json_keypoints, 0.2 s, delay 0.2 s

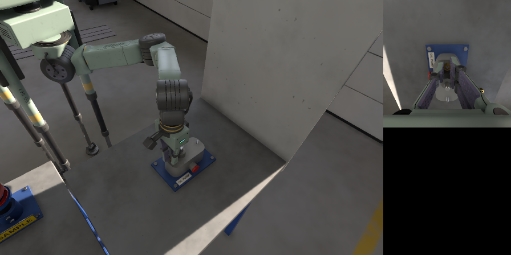R 779 -51 928, 0 0 -100, -97 25 0, 13. Base. Camera 1012 -368 1501, -32 59 -74, 83 55 7
{"arm": {"points": [779.1, -51.5, 1047.8, 795.1, -55.6, 927.8, 763.4, -47.4, 927.7]}, "base": [0.0, 0.0, 0.000]}

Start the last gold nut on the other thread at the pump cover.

{"arm": {"points": [778.8, -52.1, 1049.8, 800.9, -57.5, 929.7, 756.2, -45.7, 929.9]}, "base": [0.0, 0.2, 0.000]}
